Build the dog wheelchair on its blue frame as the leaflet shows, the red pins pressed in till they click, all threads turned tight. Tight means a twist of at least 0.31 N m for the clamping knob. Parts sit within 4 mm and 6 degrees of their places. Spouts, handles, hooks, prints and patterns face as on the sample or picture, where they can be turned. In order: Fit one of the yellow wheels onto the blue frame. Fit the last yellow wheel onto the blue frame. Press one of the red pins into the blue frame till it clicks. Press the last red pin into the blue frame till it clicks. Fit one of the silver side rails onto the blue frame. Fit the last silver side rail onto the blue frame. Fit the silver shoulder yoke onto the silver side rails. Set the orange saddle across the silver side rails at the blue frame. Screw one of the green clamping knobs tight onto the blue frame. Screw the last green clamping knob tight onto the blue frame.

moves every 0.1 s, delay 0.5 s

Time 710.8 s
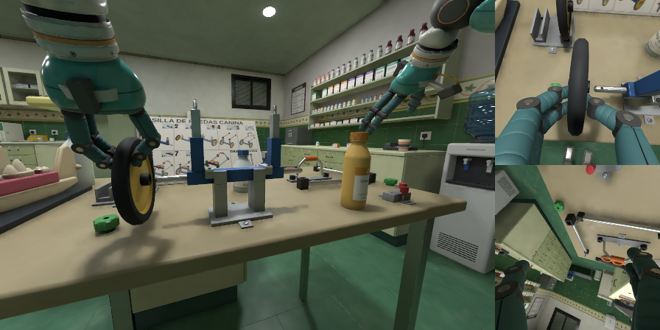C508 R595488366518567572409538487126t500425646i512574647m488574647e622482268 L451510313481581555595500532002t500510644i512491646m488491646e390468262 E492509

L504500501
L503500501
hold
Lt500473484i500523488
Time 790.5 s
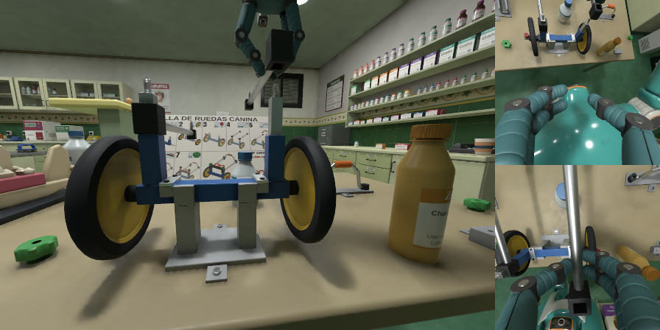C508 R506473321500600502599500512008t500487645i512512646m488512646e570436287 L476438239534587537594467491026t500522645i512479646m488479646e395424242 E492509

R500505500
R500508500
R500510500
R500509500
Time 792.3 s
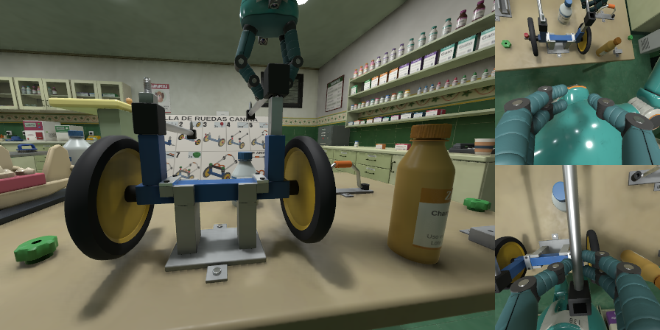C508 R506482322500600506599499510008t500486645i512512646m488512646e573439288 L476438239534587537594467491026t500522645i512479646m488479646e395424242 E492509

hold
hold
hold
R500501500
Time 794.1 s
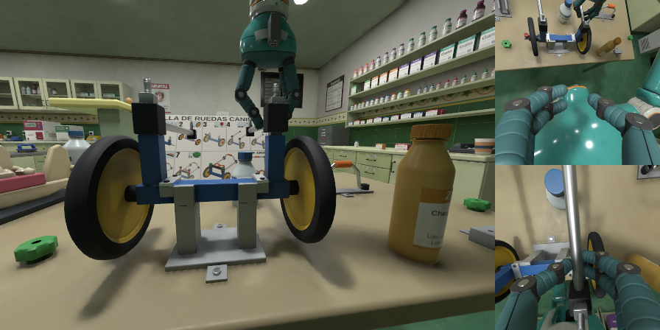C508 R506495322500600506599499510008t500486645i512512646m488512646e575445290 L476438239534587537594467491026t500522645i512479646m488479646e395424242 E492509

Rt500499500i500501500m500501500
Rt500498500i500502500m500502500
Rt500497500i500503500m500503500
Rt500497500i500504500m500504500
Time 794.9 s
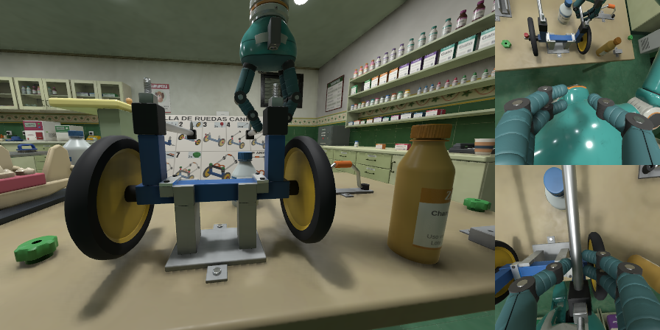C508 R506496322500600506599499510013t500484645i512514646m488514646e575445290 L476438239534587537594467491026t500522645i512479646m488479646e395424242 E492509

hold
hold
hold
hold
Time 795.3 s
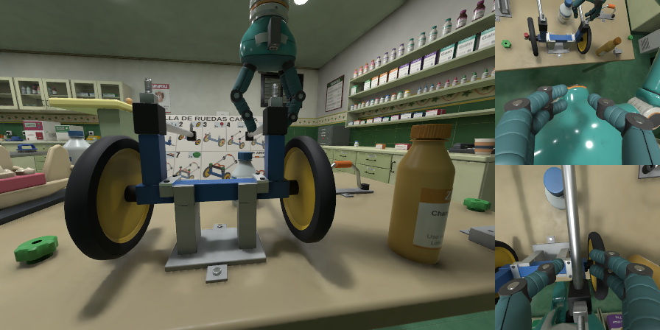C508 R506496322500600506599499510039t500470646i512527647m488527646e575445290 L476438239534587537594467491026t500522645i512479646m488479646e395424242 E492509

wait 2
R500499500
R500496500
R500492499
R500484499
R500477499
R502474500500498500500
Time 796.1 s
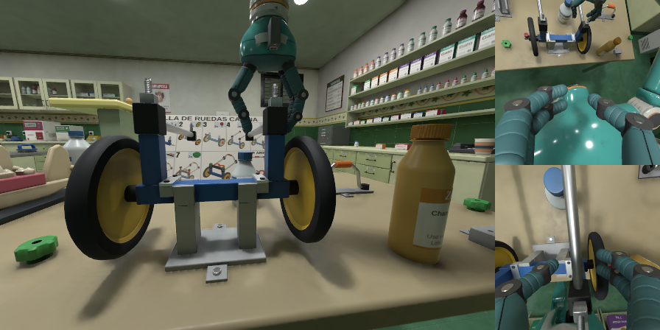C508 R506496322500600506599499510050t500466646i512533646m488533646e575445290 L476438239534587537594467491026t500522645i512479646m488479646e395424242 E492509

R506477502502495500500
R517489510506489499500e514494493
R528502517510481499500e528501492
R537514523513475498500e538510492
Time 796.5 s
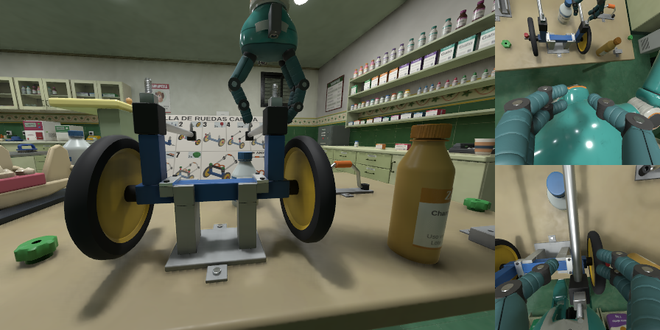C508 R506490321500600506599499510050t500466646i512533646m488533646e575444290 L476438239534587537594467491026t500522645i512479646m488479646e395424242 E492509

R543524528515471496500e544516490
R544525530517470494500 L500500500
R544524529518470492500
R544525528517471490500
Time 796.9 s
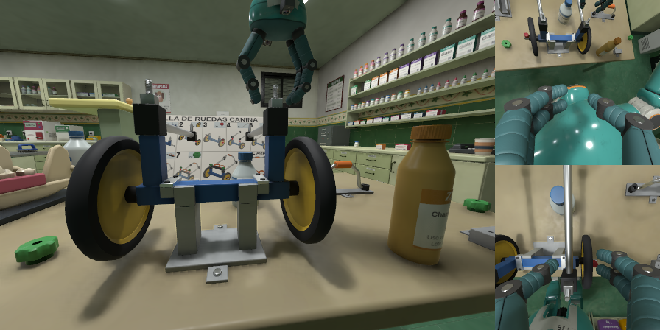C508 R510484323500599510598498519050t500466646i512533646m488533646e577440288 L476438239534587537594467491026t500522645i512479646m488479646e395424242 E492509

R545525529517472488500
R545525530518473487500
R545525530518473486500
R545525529518475484500
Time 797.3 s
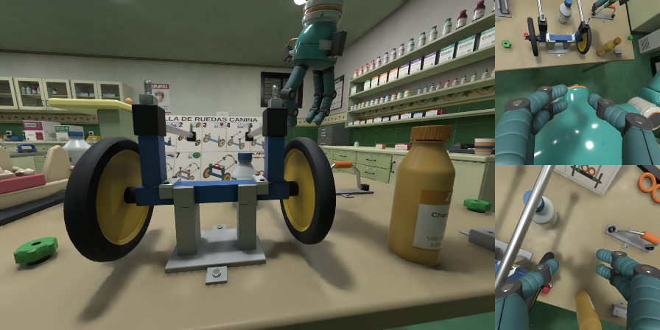C508 R527492335497595531583485554050t500466646i512533646m488533646e594446283 L476439239534587537594467491026t500522645i512479646m488479646e394424241 E492509

R544524528518476482500e522511480
R539521526517479483500e517508483
R533518522514484485500
R523513515510489489500
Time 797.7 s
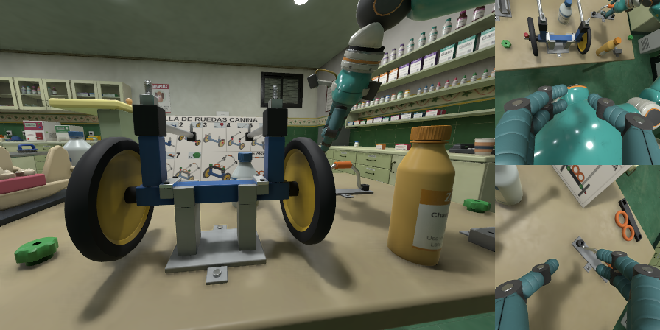C508 R548503350494583556544452576050t500466646i512533646m488533646e610454275 L476439239534587537594467491026t500522645i512479646m488479646e394424241 E492509

R514507509506494494500
R507503505503497497500
R502502501501499499500
hold
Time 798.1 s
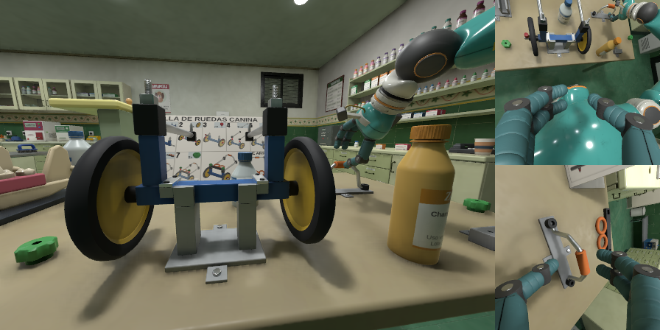C508 R566513362492568572504428569050t500466646i512533646m488533646e620459267 L476438239534587537594467491026t500522645i512479646m488479646e395424241 E492509

R499500500
hold
hold
R499502503t500505500i500495500m500495500
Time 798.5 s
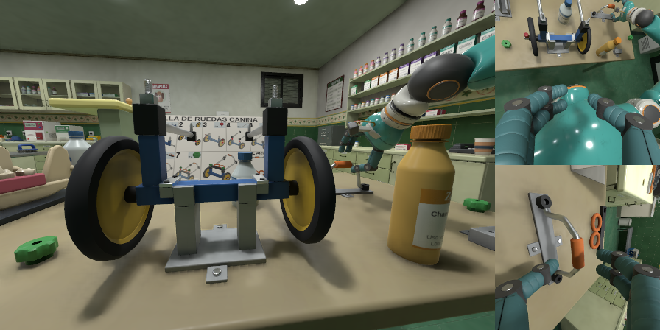C508 R571515366491563577491423563050t500466646i512533646m488533646e623461264 L476438239534587537594467491026t500522645i512479646m488479646e395424241 E492509

R498504507499499501500
R497508511499498501500t500505500i500495500
R497509513t500505500i500495500m500495500
R498509510499499500500t500505500i500495500m500496500
R499505507t500505500i500495500m500496500
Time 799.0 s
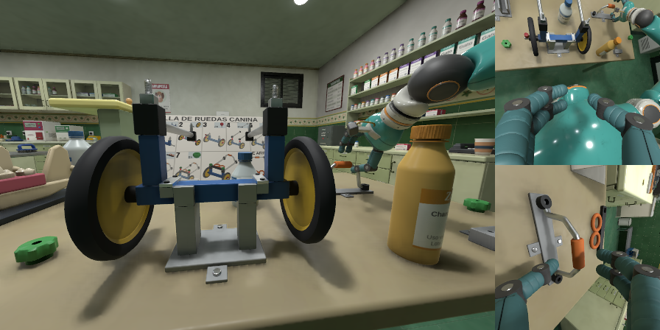C508 R571516366491563577492422563050t500466646i512533646m488533646e623461264 L476438239534587537594467491026t500522645i512479646m488479646e395424241 E492509

R500503503t500505500i500495500m500496500
Rt500505500i500495500m500496500
Rt500505500i500495500m500496500
Rt500505500i500495500m500496500
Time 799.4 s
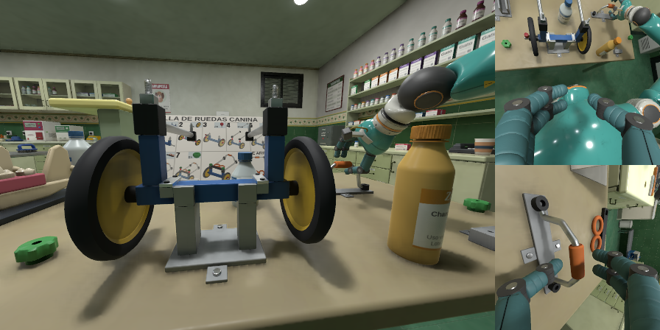C508 R570519370489564576491423563038t500472646i512527646m488527646e621463268 L476438239533587537594467491026t500522645i512479646m488479646e395424241 E492509

Rt500505500i500495500m500496500
Rt500505500i500495500m500496500
Rt500501500i500499500m500496500
Rm500496501
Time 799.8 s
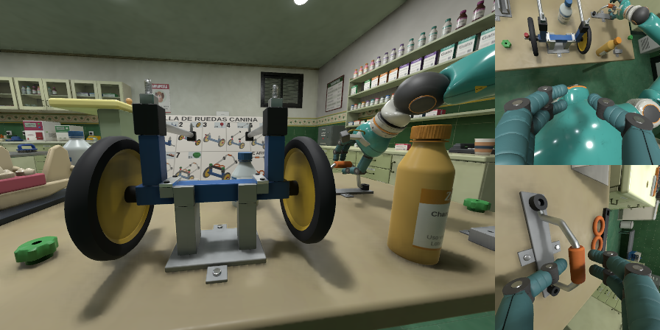C508 R570520371489564576491423564026t500478646i512521646m488523646e620463269 L476438239534587537594467491026t500522645i512479646m488479646e395424241 E492509

Rt500505498i500496498m500498499
Rt500514494i500489496m500493497
Rt500522490i500484494m500487494
Rt500523490i500483494m500485494
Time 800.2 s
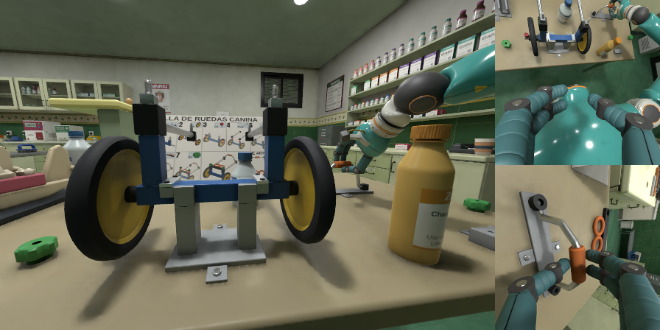C508 R570520371489564576491423564018t500483646i512517647m488518646e620463269 L476438239534587537594467491026t500522645i512479646m488479646e395424241 E492509

R500499500t500521490m500485494
R500496500i500482493
R500492500
R499485500
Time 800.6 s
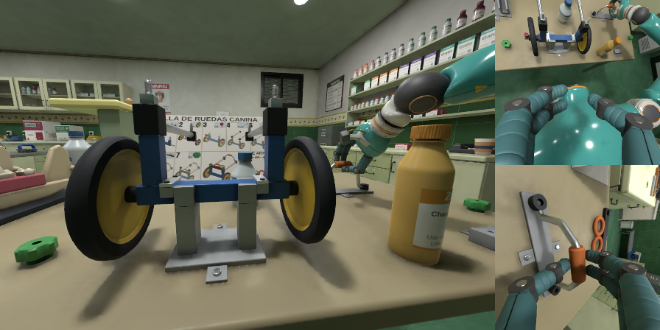C508 R570520371489564576491423564017t500483645i512517646m488517646e620463269 L476438239534587537594467491026t500522645i512479646m488479646e395424242 E492509

R499479500
R496473501
R491471503
R480468507
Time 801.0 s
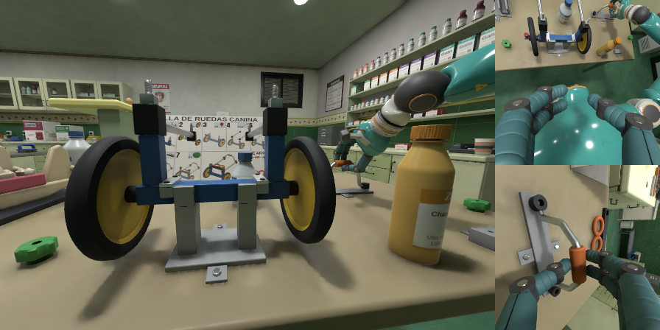C508 R570519371489564576491423564015t500485645i512517646m488517646e620463269 L476438239534587537594467491026t500522645i512479646m488479646e395424241 E492509

R470467511e481487516
R462465514
R458464515
R457466515500501500500
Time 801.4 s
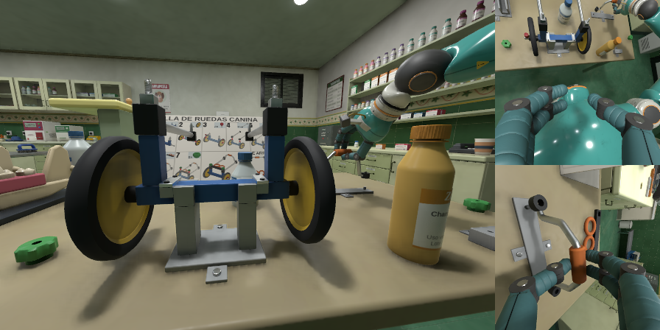C508 R569509372489564576491423564015t500485645i512516646m488517646e620460268 L476438239534587537594467491026t500522645i512479646m488479646e395424241 E492509

R457465515
R456465515
R456466514
R455470510
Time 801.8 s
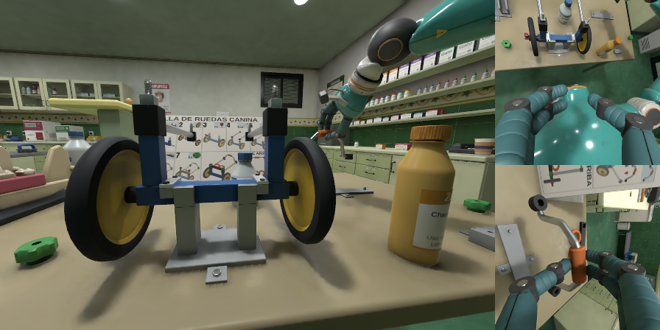C508 R558497376489564576491423564015t500485645i512516646m488517646e612455274 L476438239533587537594467491026t500522645i512479646m488479646e395424241 E492509

R454473505
R452479498
R451484491501501500500
R449489485
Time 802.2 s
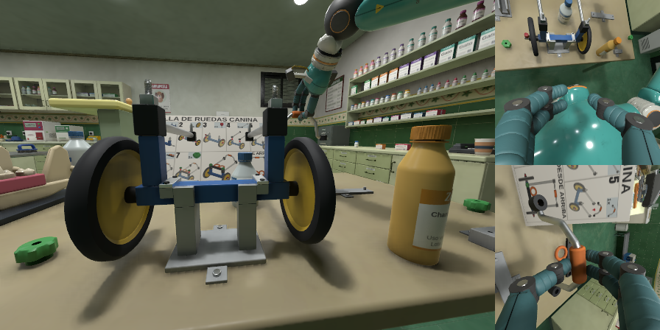C508 R536480383490564576492424564015t500485645i512516646m488517646e596451284 L476438239533587537594467491026t500522645i512479646m488479646e395424241 E492509

R448493481
R447495479
R449495479
R454496481
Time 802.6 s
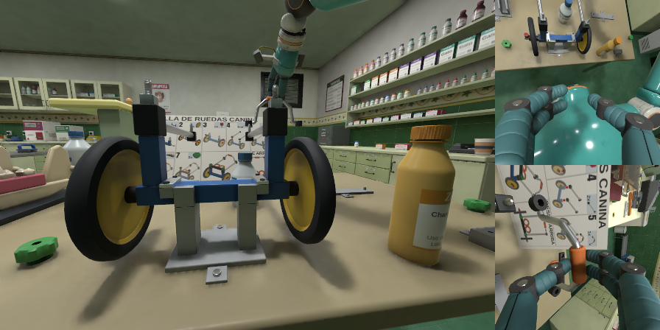C508 R516469384490564576492423564015t500485645i512516646m488517646e578446290 L476438239533587537594467491026t500522645i512479646m488479646e395424241 E492509

R461496485
R473498490
R484498493500500500500
R494499497
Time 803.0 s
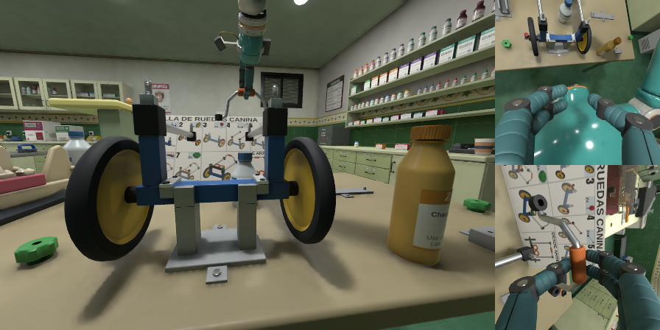C508 R494466376491564576492423563015t500485645i512516646m488517646e563443291 L476438239533587537594467491026t500522645i512479646m488479646e395424241 E492509

hold
hold
R500501500
hold
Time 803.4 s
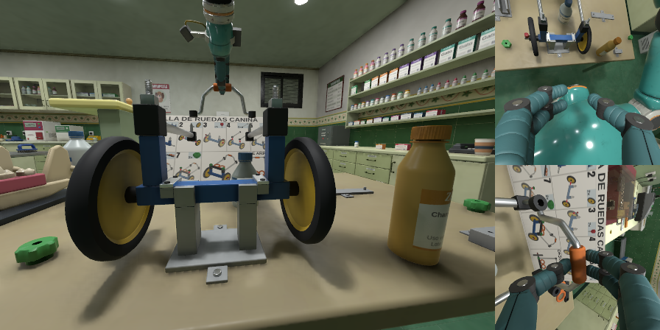C508 R479465370491564576492423563015t500485645i512516646m488517646e550441290 L476438239534587537594467491026t500522645i512479646m488479646e395424241 E492509

R500500500
R500501501
R500503503
R499506504499500501500t500520491m500484493
R499509502
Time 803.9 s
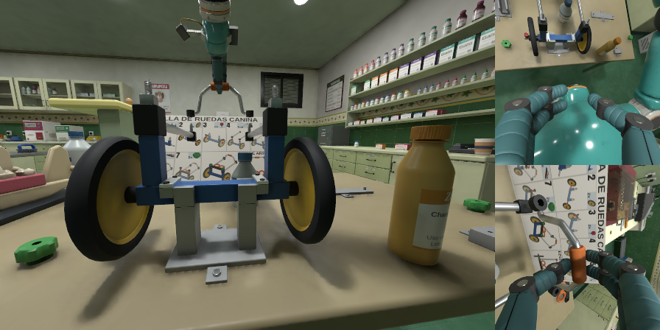C508 R478465369491564576492423563015t500485645i512516646m488517646e548441290 L476438239534587537594467491026t500522645i512479646m488479646e395424241 E492509

R500508501
hold
hold
hold
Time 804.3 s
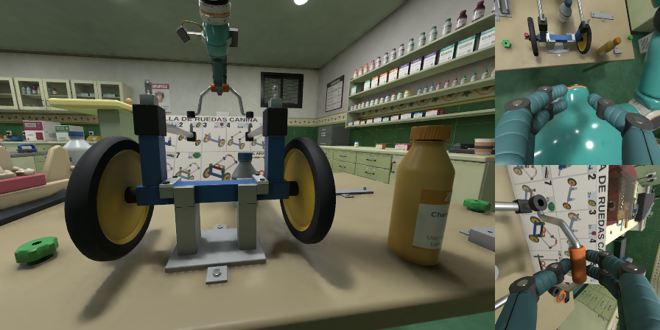C508 R478466370491564576493423563015t500485645i512516646m488517646e548441290 L476438239534587537594467491026t500522645i512479646m488479646e395424241 E492509

R500500500500499500500
R500501500499498501500
R500502500
R500503500
R500504500
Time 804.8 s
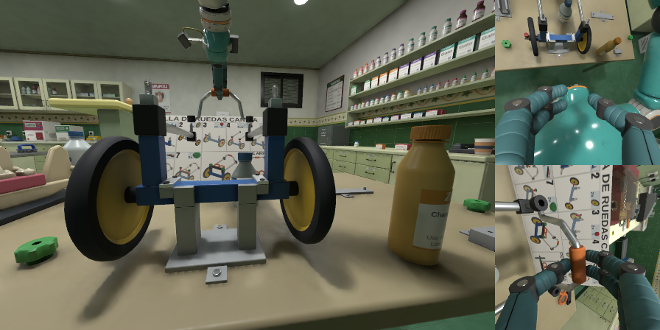C508 R478468371490564576493423564015t500485645i512516646m488517646e548443290 L476438239534587537594467491026t500522645i512479646m488479646e395424241 E492509

R500504500
R501504500
R501504500
hold
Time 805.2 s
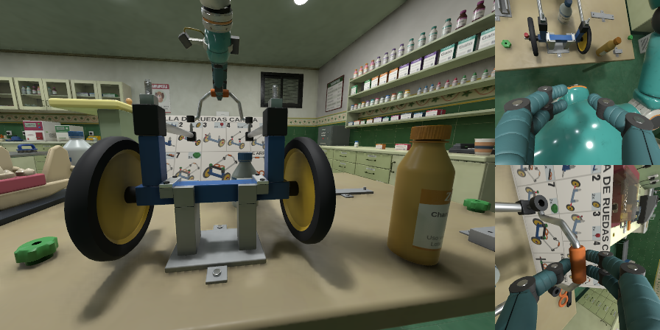C508 R478469371488565575493424565015t500485645i512516646m488517646e549443291 L476438239534587537594467491026t500522645i512479646m488479646e395424241 E492509

hold
hold
R500502500
R500504500
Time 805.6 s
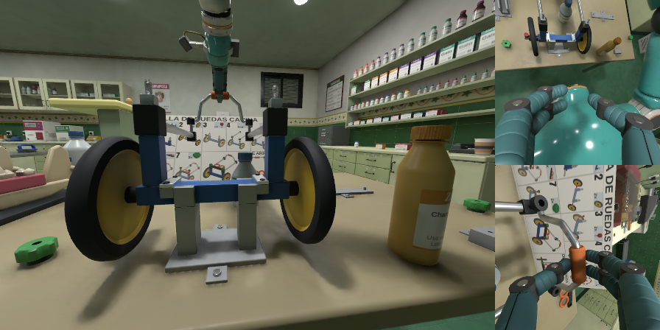C508 R478470371488565575493424565015t500485645i512516646m488517646e550444291 L476438239534587537594467491026t500522645i512479646m488479646e395424241 E492509

R500508500
R500509500
R500508500
R500505499
R500503499
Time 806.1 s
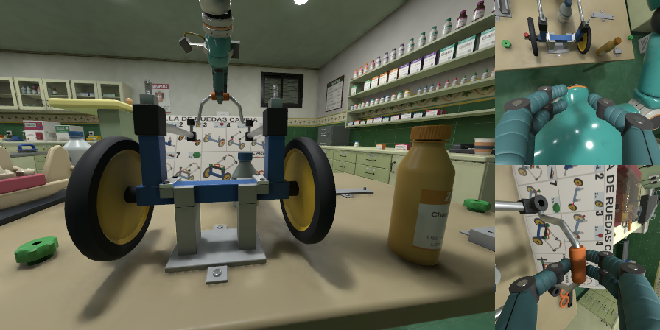C508 R478471371488565575493424565015t500485645i512516646m488517646e550444291 L476438239534587537594467491026t500522645i512479646m488479646e395424241 E492509

hold
hold
Rt500515493i500487495m500488495
Rt500505498i500495499m500496499
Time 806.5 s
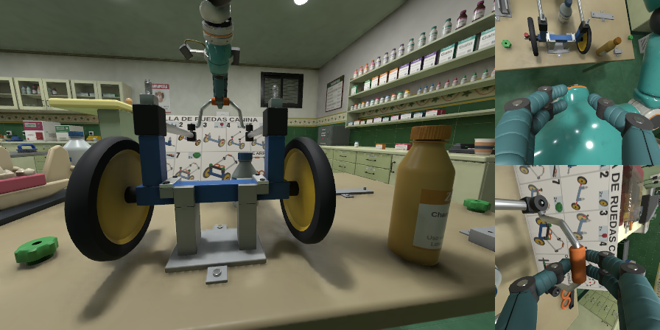C508 R478474371488565575493424565015t500485645i512516646m488517646e551445292 L476438239534587537594467491026t500522645i512479646m488479646e395424241 E492509

Rt500499500i500501500m500501500
Rt500498500i500502500m500502500
Rt500497500i500503500m500503500
Rt500496500i500504500m500504500
Rt500494500i500505500m500505500
Rm500503500
Ri500502500
hold
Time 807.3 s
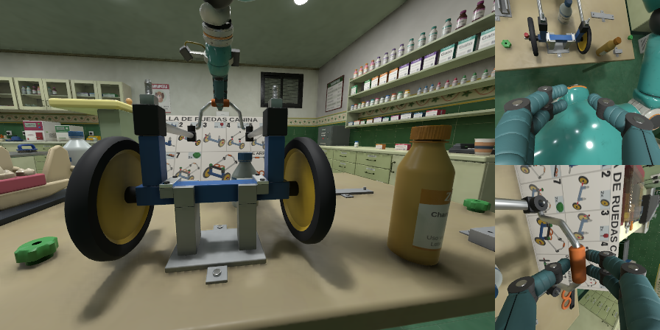C508 R478475370488565575493424565019t500482645i512518647m488519646e551445292 L476438239534587537594467491026t500522645i512479646m488479646e395424241 E492509

hold
hold
hold
hold
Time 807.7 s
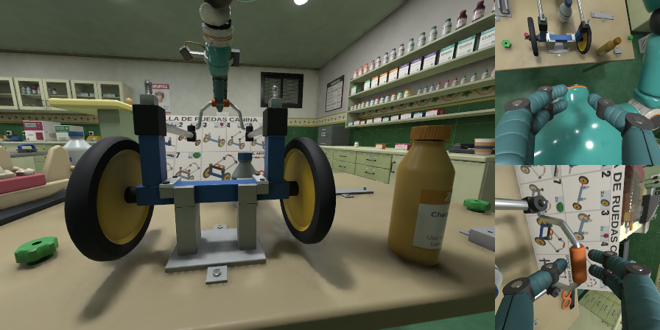C508 R478475370488565575493424565029t500477645i512523647m488523646e551446292 L476438239534587537594467491026t500522645i512479646m488479646e395424241 E492509

hold
R501497497
R502493492
R504487484
R508484477
R519486472
R530491469e537484492
R537495468
R538498470499500499500
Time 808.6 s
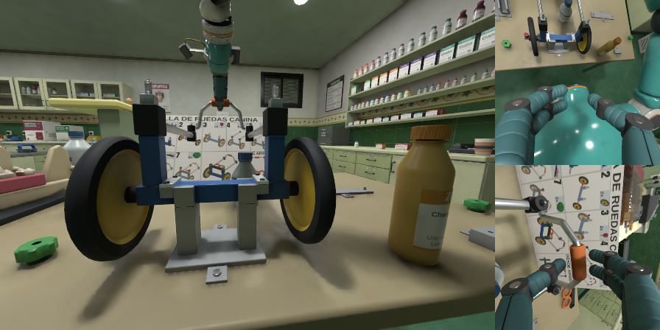C508 R478474369488565575493424565030t500476645i512523647m488523646e552444291 L476438239534587537594467491026t500522645i512479646m488479646e395424241 E492509

R529500478
R518500486
R508501494
hold
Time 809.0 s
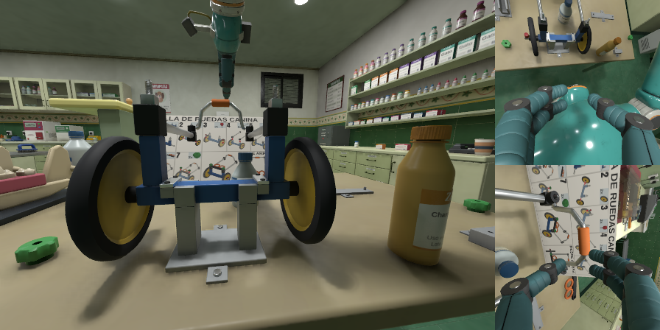C508 R484469359488565575493424564030t500476645i512523647m488523646e564439289 L476438239534587537594467491026t500522645i512479646m488479646e395424241 E492509

hold
hold
hold
B500498503
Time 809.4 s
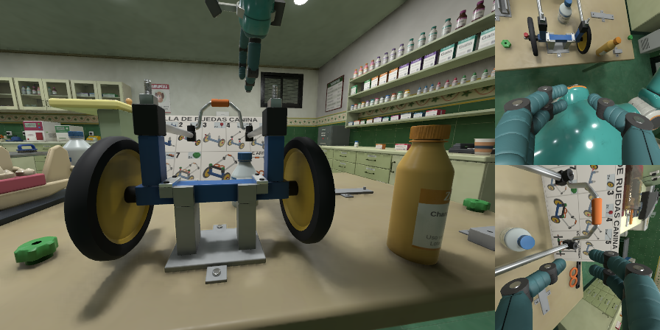C508 R499468348488565575492424565030t500476645i512523647m488523646e578436285 L476438239534587537594467491026t500522645i512479646m488479646e394424242 E492509

B501494509
B502488517
B503483523
B504479529
R501500500 B505476535
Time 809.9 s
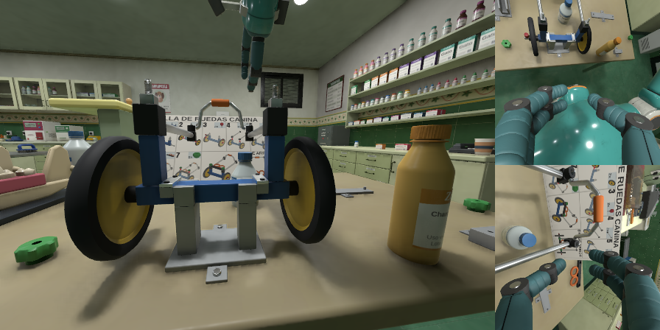C508 R499468347488565575492424565030t500476645i512523647m488523646e578436285 L476438239534587537594467491026t500522645i512479646m488479646e395424241 E492509

B505472540
B506469544
B507466547
B507465550
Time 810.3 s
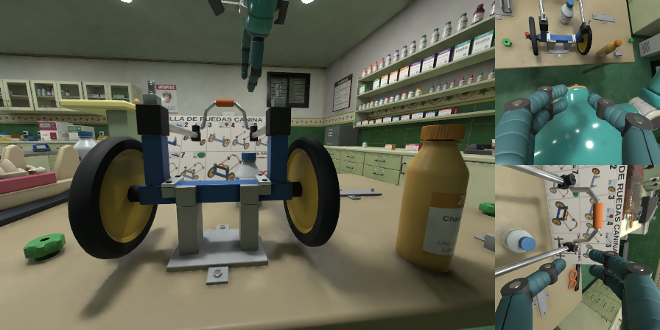C508 R499468347489565575492424565030t500476645i512523647m488523646e578436285 L476438239534587537594467491026t500522645i512479646m488479646e395424242 E492509

B508464552
B508463553
B508463553
B507463552
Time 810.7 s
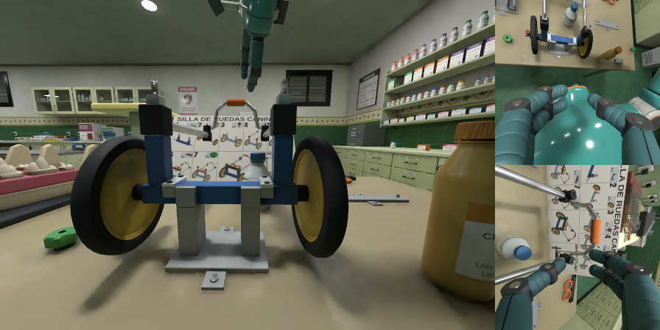C508 R499468347489565575492424565030t500476645i512523647m488523646e578436285 L476438239534587537594467491026t500522645i512479646m488479646e395424242 E492509

B507464550
B507466548
B507469545
B506472540
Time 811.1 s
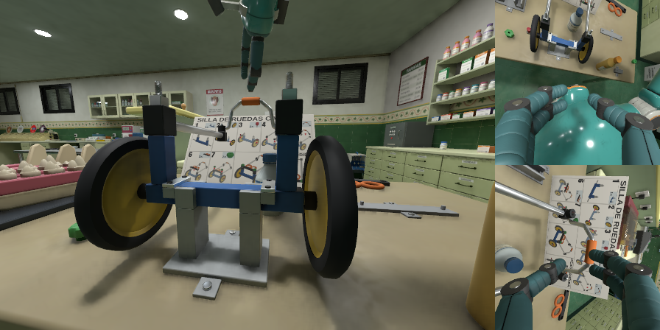C508 R499468347489565575492424565030t500476645i512523647m488523646e578436285 L476438239534587537594467491026t500522645i512479646m488479646e395424242 E492509

B505476535
B504480529
B503484524
B502488517
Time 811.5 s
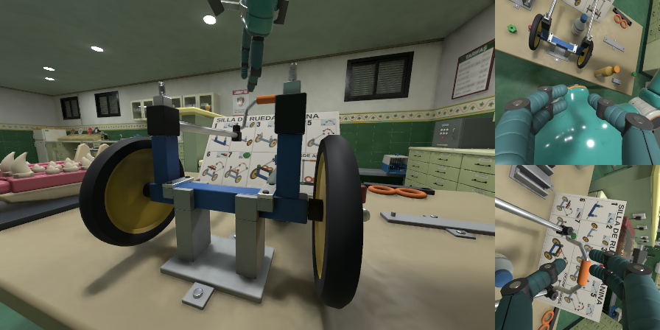C508 R499468347489565575492424565030t500476645i512523647m488523646e578436287 L476438239533587537594467491026t500522645i512479646m488479646e395424240 E492509

B501492510
hold
hold
hold
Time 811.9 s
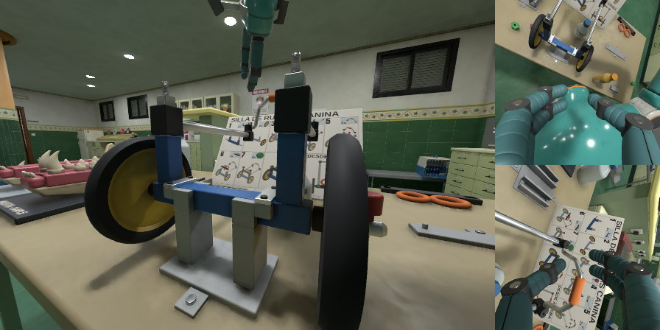C508 R499468347489565575492424565030t500476645i512523647m488523646e578436285 L476438239533587537594467491026t500522645i512479646m488479646e394424241 E492509

hold
hold
R502500500t500499500i500501500m500501501
R506502499499503503500t500490500i500509500m500510501
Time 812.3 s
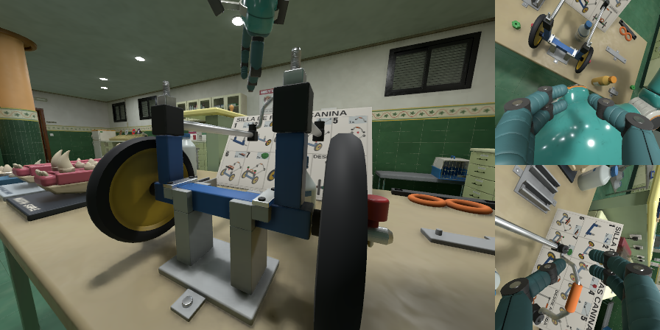C508 R499468347488565575492424565030t500476645i512523647m488523646e578436285 L476438239533587537594467491026t500522645i512479646m488479646e394424241 E492509

R512504497497507507500t500482500i500518500m500518500
R524508495493513514500t500476500i500525500m500524500
R535512493490520520500t500473500i500528500m500527500
R543515491489525523500t500473500i500528500m500527500
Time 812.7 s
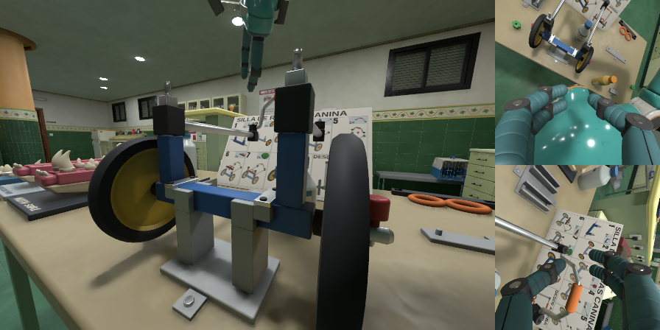C508 R499468347488565575492424565030t500476645i512523647m488523646e578436285 L476438239534587537594467491026t500522645i512479646m488479646e395424241 E492509

R547516490488528524500t500481500i500522499m500522499
R548516489487530524500t500488500m500514499
R548517489487531524500t500492499
R548517490488532523500e534508478
